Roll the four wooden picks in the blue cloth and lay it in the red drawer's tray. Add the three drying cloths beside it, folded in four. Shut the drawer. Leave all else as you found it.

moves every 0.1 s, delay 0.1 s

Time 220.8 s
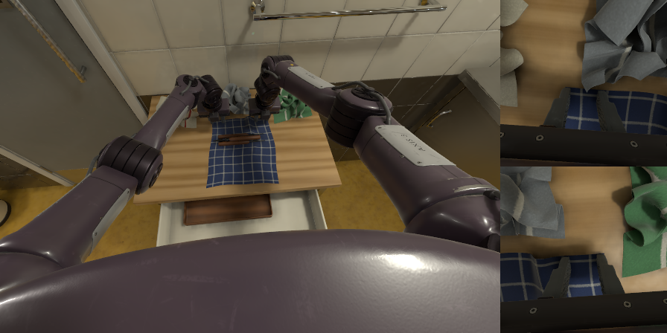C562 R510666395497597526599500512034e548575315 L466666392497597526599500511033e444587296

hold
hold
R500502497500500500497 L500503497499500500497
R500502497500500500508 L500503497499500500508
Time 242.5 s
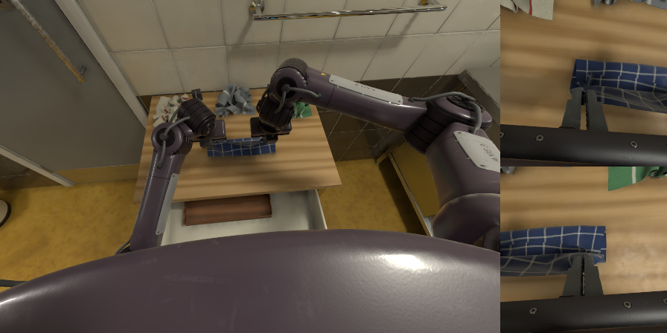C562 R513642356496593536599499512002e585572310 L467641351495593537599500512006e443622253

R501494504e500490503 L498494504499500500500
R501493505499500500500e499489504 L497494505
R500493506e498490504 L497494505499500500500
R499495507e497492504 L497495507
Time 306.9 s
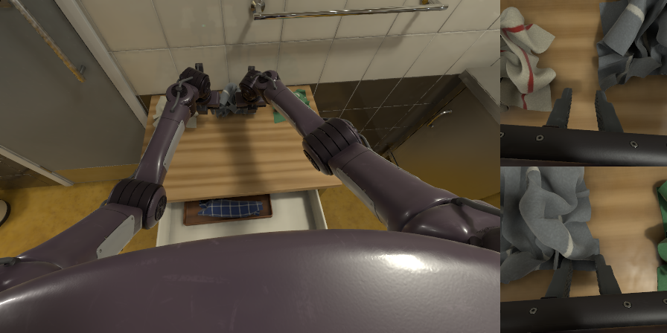C562 R499665405496593537599500511029e541587307 L458653392496593537600505499029e443604283

hold
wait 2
R501497495
hold
hold
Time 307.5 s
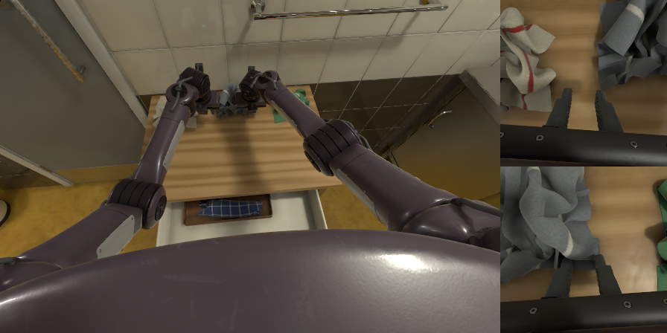C562 R499665404496593537599500511029e541588307 L458653392496593537600505499029e443604282

hold
hold
R501498499
R501498500
R501498500
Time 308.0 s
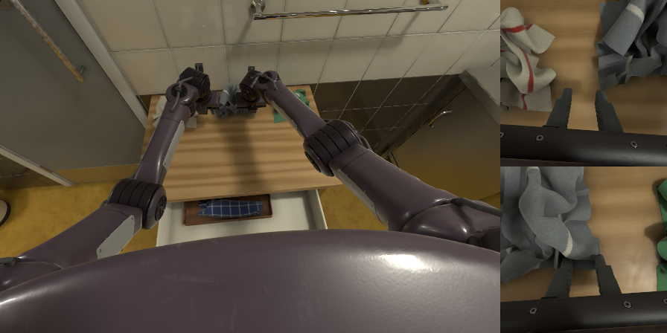C562 R499664405496593537599500511029e540587308 L458653392496593537600505499029e443604282

hold
hold
hold
hold
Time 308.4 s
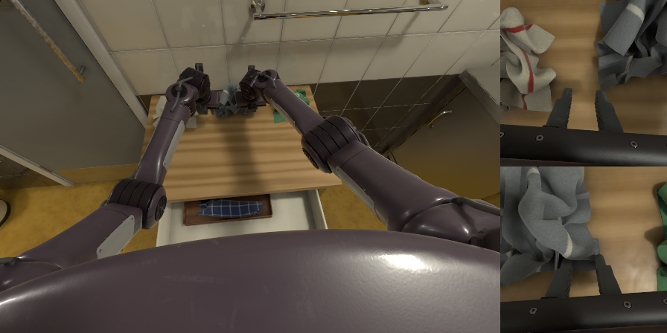C562 R499664405496593537599500511029e540586308 L458653392496593537600505499029e443604282

R501500497
R501501498
R501501498
R501501497
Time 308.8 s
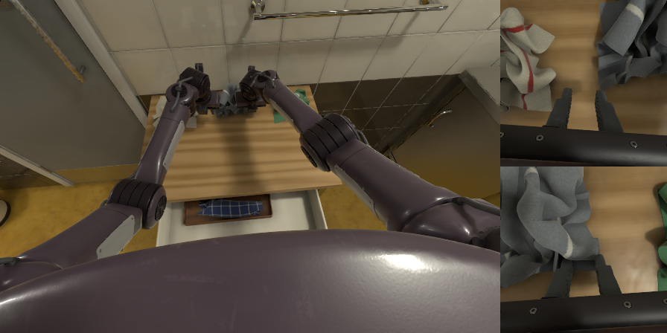C562 R499665406496593537599500511029e538585309 L458653392496593537600505499029e443604283

hold
R503500494
R506501492
R509502490
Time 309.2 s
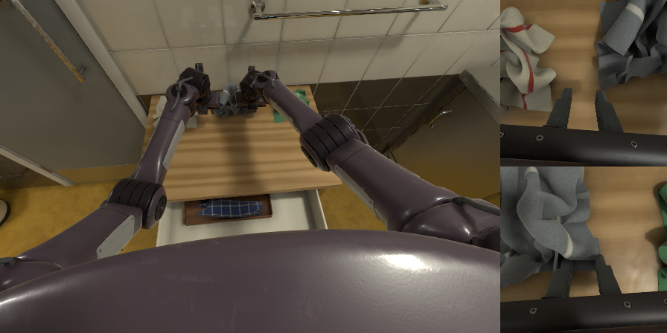C562 R499665405496593538599500511029e540587308 L458653392496593537600505499029e443604283

R510503489
R510504489
R509505489
R509505490
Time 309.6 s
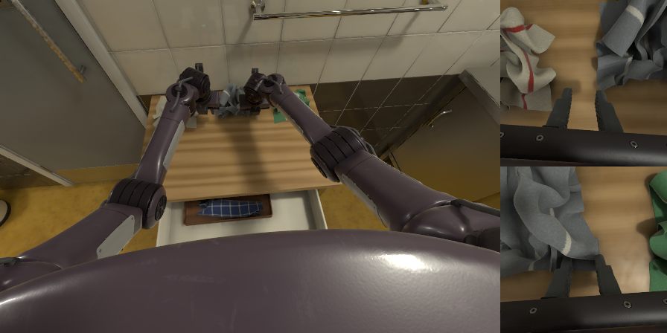C562 R502665403495592538599500511029e547593305 L458653392496593537600505499029e443604283

R509506489
R509506491
hold
hold
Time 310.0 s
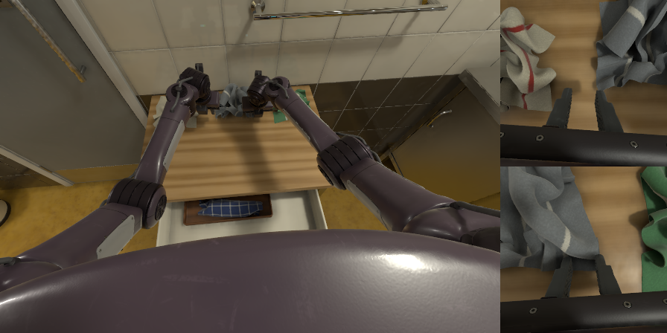C562 R504665401495592538599500511029e550596304 L458653393496593537600505499029e443604283

hold
R503506496499500499493
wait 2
R503505495498500500504
R503505495499500500493
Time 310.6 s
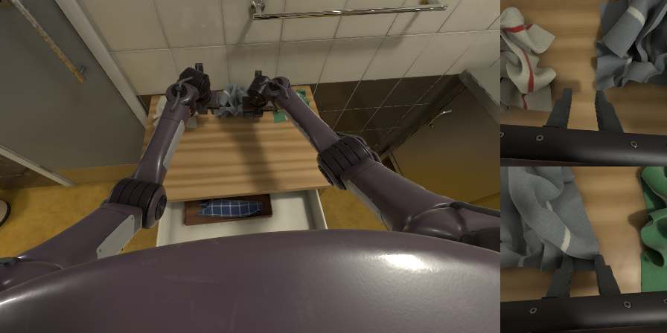C562 R505665401495592538599500512022e550596304 L458653393496593537600505499029e443604283

R502505496499500499500
hold
R502505496499500500504
R502505497499500500493
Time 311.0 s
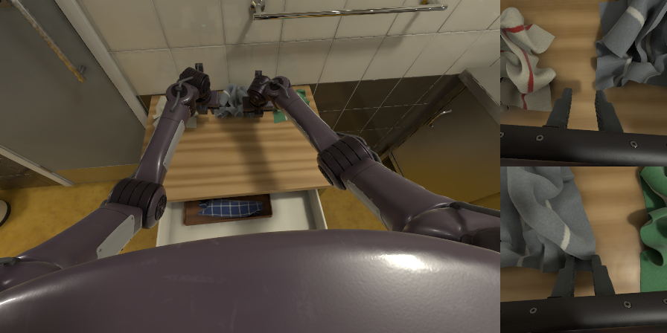C562 R505665400495592538599500512016e550596304 L458653393496593537600505499029e443604283

hold
hold
hold
R502505496500500500496
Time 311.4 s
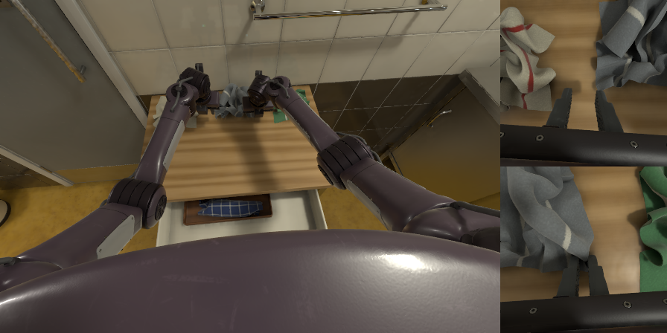C562 R505665401495593538599500512011e550596304 L458653393496593537600505499029e443604283

hold
R502505497499500499497
hold
hold
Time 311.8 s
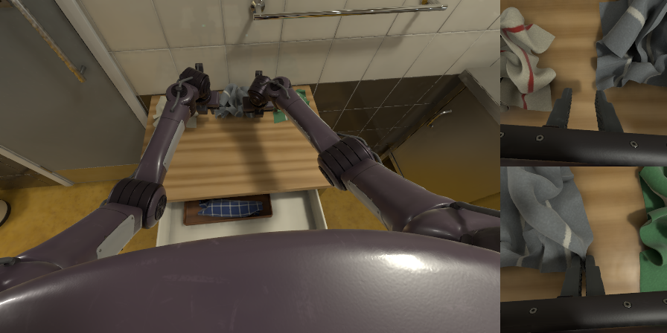C562 R505665401496592538599500512005e550596304 L458653393496593537600505499029e443604283

hold
R502505496499500500497
R502505496499500500504
R502505497499500500504
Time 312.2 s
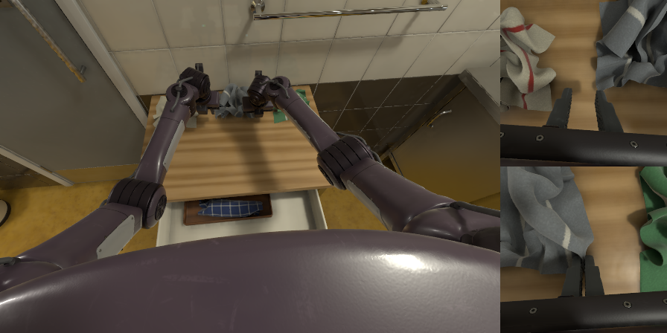C562 R505665400495593538599500512004e550596304 L458653393496593537600505499029e443604283

hold
hold
hold
hold
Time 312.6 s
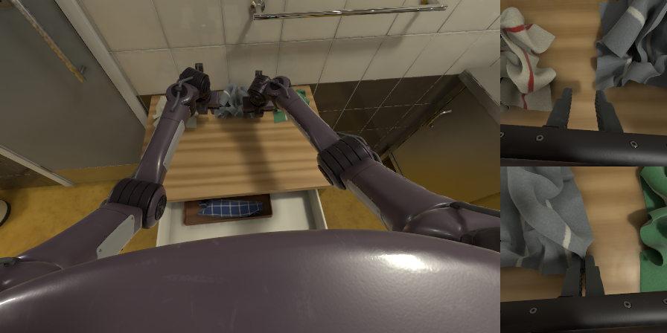C562 R505665400495593537599500512004e550596304 L458653393496593537600505499029e443604283

hold
L502501500
L505502501
L507504501
L509506502
L511507503
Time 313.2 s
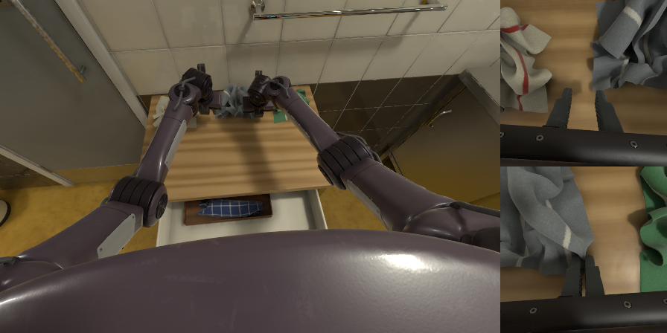C562 R505665400495593537599500512004e550596304 L460655393496593537600505499029e444603285

L512508503
L510510503
L506512503
L504512503
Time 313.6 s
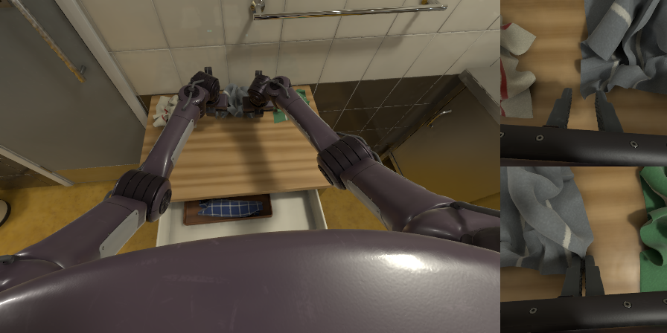C562 R505665400495593537599500512004e550596304 L465659395496593537600505499029e447600287

L502511502
L501508501
L500506500
hold
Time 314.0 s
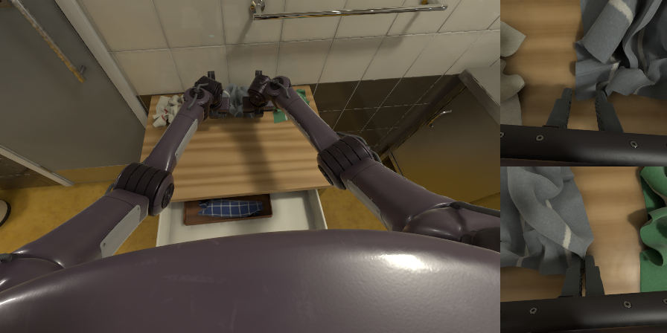C562 R505665400495593537599500512004e550596304 L466664397496593537600505499029e448598289

hold
hold
hold
L500500499
L500501499
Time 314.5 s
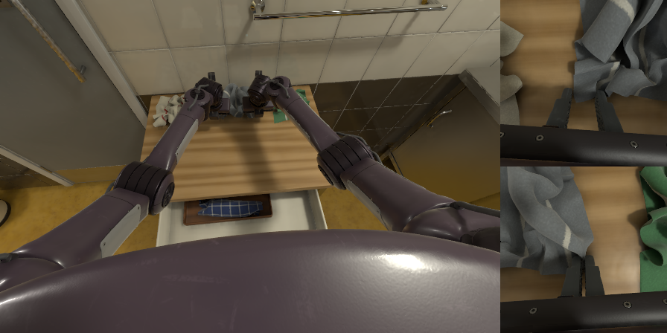C562 R505665400495593537599500512004e550596304 L466665397496593537600505499029e448598289

L500502500
L500502500
L500502499
hold
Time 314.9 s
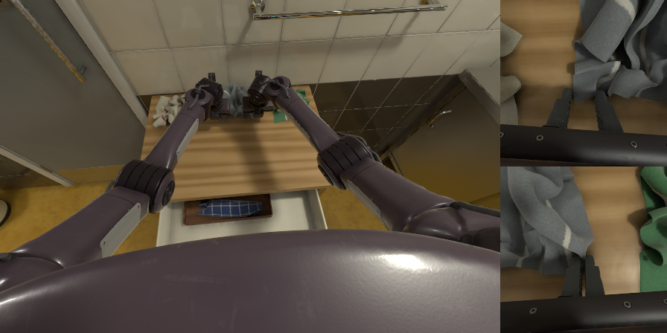C562 R505665401495593538599501512004e550596304 L466665397496593537600505499029e448597290

hold
L500502499500500501493
hold
hold
L500502499500500500504
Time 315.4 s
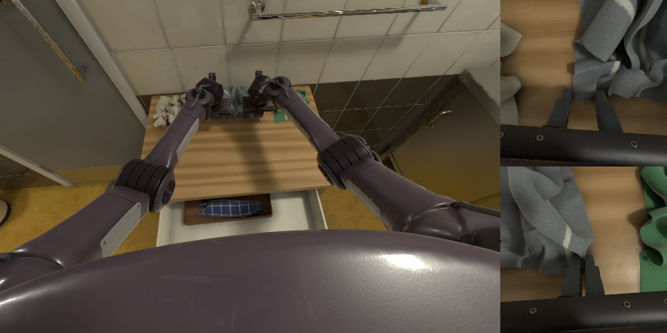C562 R505665401495593538599500512004e550596304 L466665397495593537600505499029e448597290

hold
L498502499500500500493
hold
L499502499
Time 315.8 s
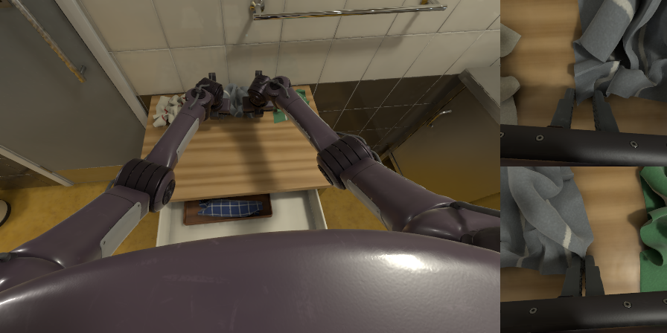C562 R505665401495593538599501512004e550596304 L466665397496593537600505498023e448596290

hold
hold
L498502499501499501494
hold
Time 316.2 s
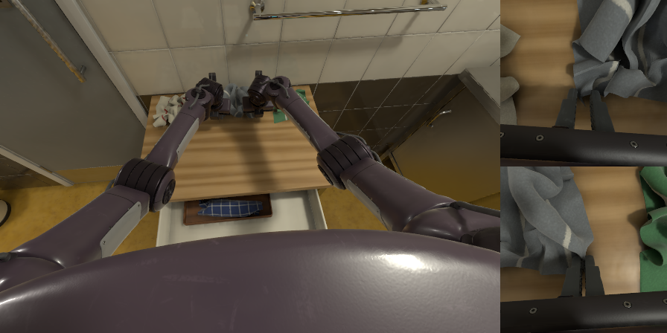C562 R505665401495593538599501512004e549596304 L466665398496593537600505499011e448597290

L498502499500500500496
hold
L498501499500500500497
hold
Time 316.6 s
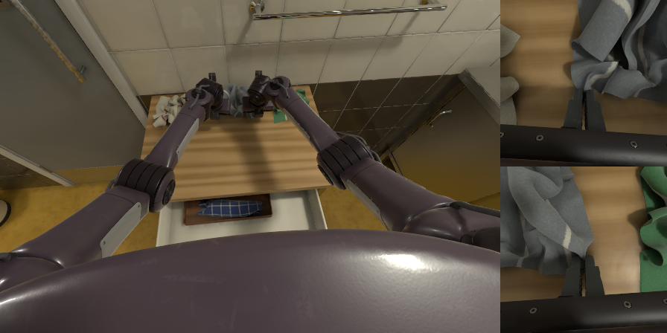C562 R505665401495593538599501512004e549596304 L466665398496593537600505499003e448597290

hold
hold
hold
L499502499500499501504
hold
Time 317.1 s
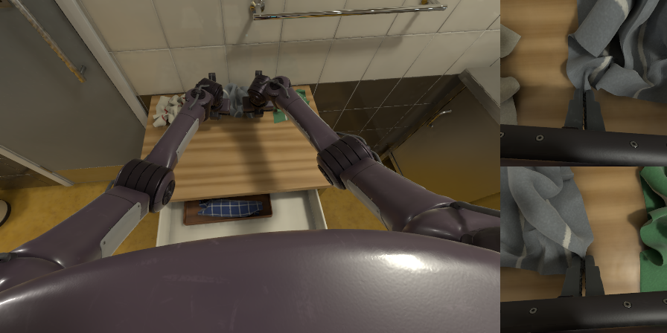C562 R505665401495593538599501512004e550596304 L466665398496593537600505499002e449596290

L499502499500500500500
hold
hold
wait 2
R502502496 L498499497500498499500
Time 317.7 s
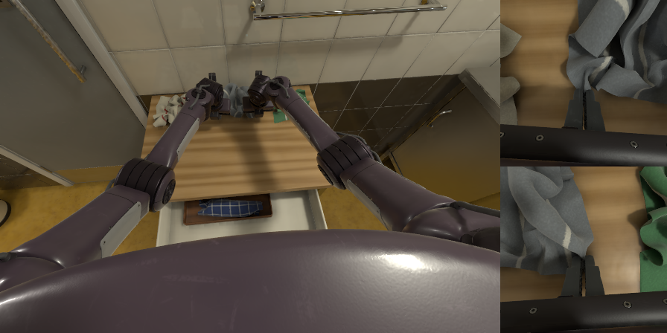C562 R505665401495593538599501512004e550596304 L466665398496593537600505499002e449596290

R503498494500500499500 L498495495501496499500
R503493493 L498490492501495498500
R503486492501500500500 L497485489502494498500
R503483490502500500500 L496483488502494498500
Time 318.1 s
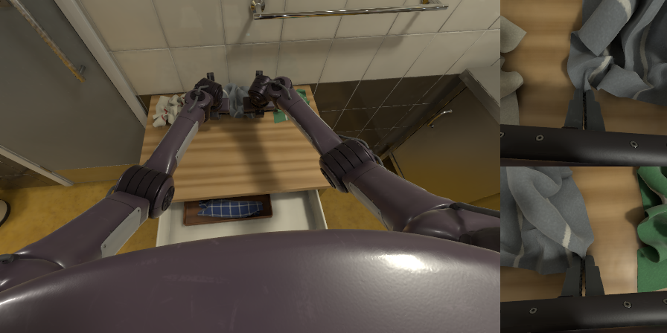C562 R506663398496593538599500512004e553599301 L465663395496592538600503505002e447602284

R503482490502500500500 L497483487503495498500
R503483490502500500500 L496483488503497499500
R504484490503500500500 L495484488503498500500
R504484489503500500500 L495484488503499500500
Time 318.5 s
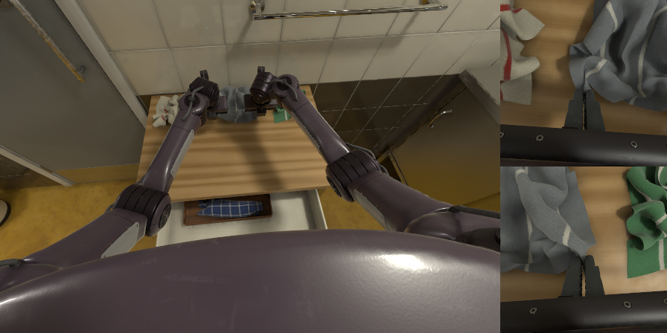C562 R507656395496591541599499512004e557603297 L464655390495591542599500511002e444608278

R503484488503500501500 L496484487503500500500
R504484489504500501500 L496483487503500500500
R504485489503500500500 L495484488503500501500
R504485490503500500500 L496486489503500501500
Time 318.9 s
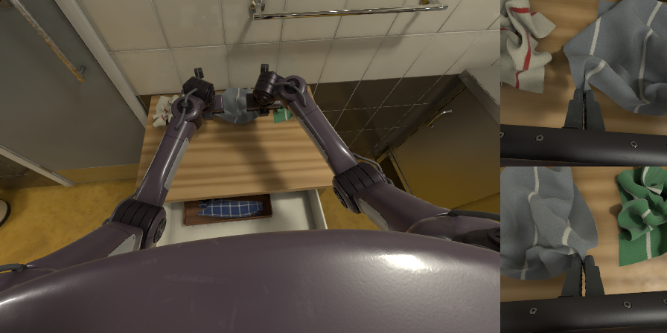C562 R509649390495589546599500512004e561607292 L462648385494589546599500512002e440613272

R503487491503500500500 L497487491503500500500
R502490493 L497490492502500500500
R501492495501500500500 L498493494502500500500
L499496497
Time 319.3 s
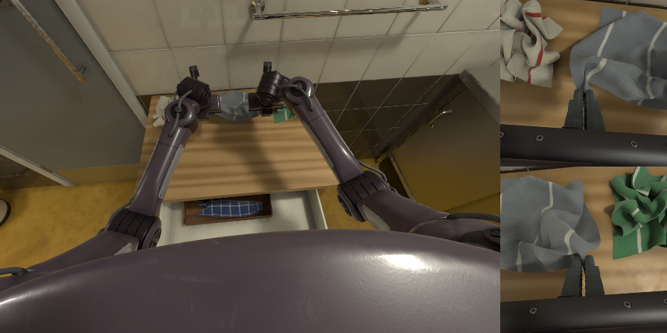C562 R510644387495587549599500512004e563609290 L460643381494587549599500512002e438615268

R500499498
hold
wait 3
R499500499
R499500500
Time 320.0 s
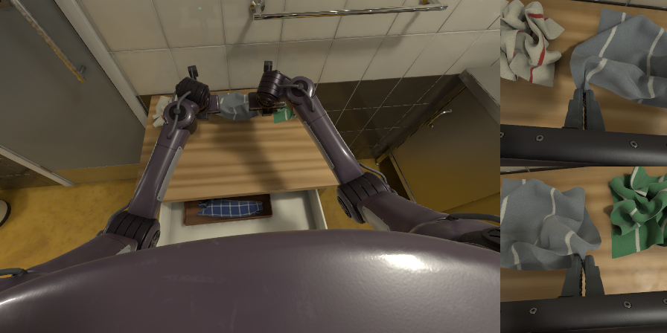C562 R510644387495587549599500512004e563610289 L460643381494586550599500512002e438615268

hold
hold
hold
R500494496501500500500 L500494496501500500500
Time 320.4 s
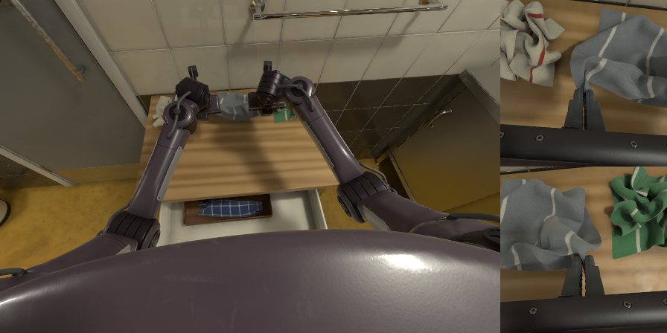C562 R510644387495587549599500512004e563609290 L460643381494586550599500512002e438615268

R501489493503500500500 L499489493502500500500
R502484490504500500500 L499484489503500501500
R502480487505500501500 L499480487504500501500
R502476485505500501500 L500476486506500500500
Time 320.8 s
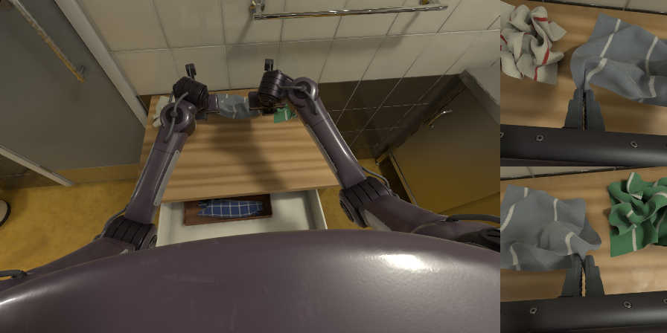C562 R511637383494584554599500512004e565612286 L460636377493584554599500512002e436616265

R502473485506500501500 L499475484506499500500
R501472485506500501500 L499474484506499501500
R502473484506500500500 L499474484506500501500
R502473484506500500500 L499473484506500501500
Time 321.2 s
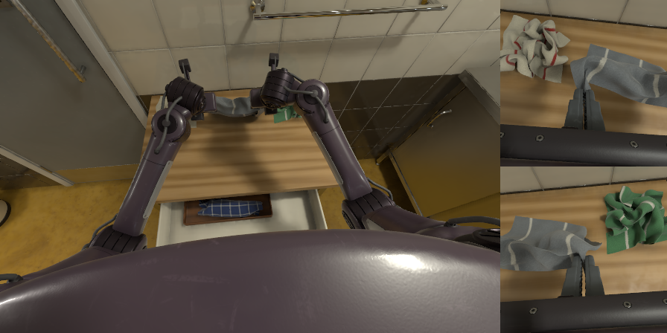C562 R512625377493579561599500512004e566615281 L460625370492578562599500512002e430617260

R502473484506500501500 L499473484506500501500
R502473484506500501500 L499473484505500500500
R503473484506500500500 L500473484505500500500
R503474483506500500500 L500474483506500501500
